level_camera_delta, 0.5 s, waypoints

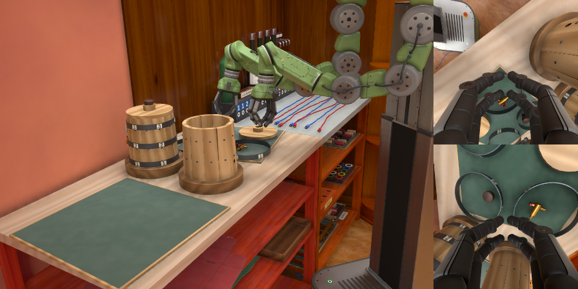R 6 475 1702, -24 97 -8, 96 23 -14, 4, tips 18 -10 147, 18 10 146, -18 10 147, -18 -10 146. L 144 471 1532, -13 99 -5, -92 -14 -37, 5, tips 19 10 146, 18 -10 147, -18 -10 146, -18 10 146. Base. Camera 643, -2 34 94, 100 5 0

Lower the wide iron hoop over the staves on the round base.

R501590500500500500501t500500500i500500500m500501500r500500500 L500590500500500500499t500500500i500500499m500500500r500500500 B500500500
